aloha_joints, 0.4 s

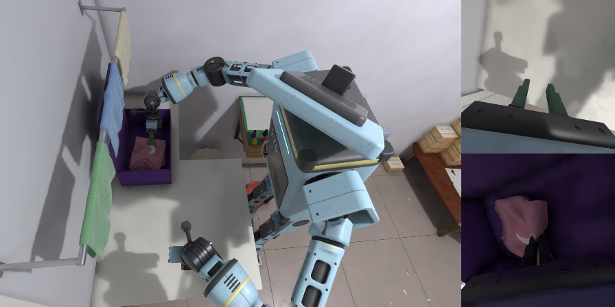R joints 74 40 -89 54 -69 57 1, 557 -304 46, 9 44 -89, 4 -90 -44, 6. L joints 59 61 -63 116 -112 69 -41, 430 257 160, 25 -26 -93, -97 0 -26, 34. Torso joints 512. Base. Camera 419 498 1139, -18 -54 -82, -98 12 13
[1.031, 1.060, -1.104, 2.017, -1.957, 1.206, -0.723, 0.31, 1.286, 0.690, -1.548, 0.936, -1.204, 0.997, 0.014, 0.05, 0.512, 0.000, 0.000, 0.000]

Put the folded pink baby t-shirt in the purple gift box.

[1.032, 1.059, -1.104, 2.017, -1.957, 1.206, -0.723, 0.31, 1.266, 0.686, -1.529, 0.910, -1.178, 0.996, -0.028, 0.00, 0.512, 0.000, 0.000, 0.000]
